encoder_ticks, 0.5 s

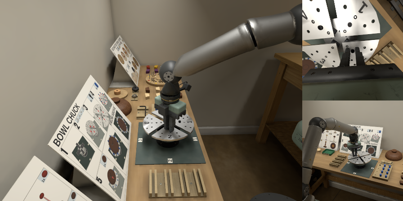R joints -12 47 -25 78 21 59 118, 655 -37 104, 0 0 -100, -70 71 0, 14. Torso joints 497. Base. Camera 715 541 556, 1 -87 -50, -100 0 -2
1915,2579,1765,2939,2285,2725,3395,14,497,0,0,2048

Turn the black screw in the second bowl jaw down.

2024,2555,1945,2938,2134,2704,2775,14,498,0,0,2048
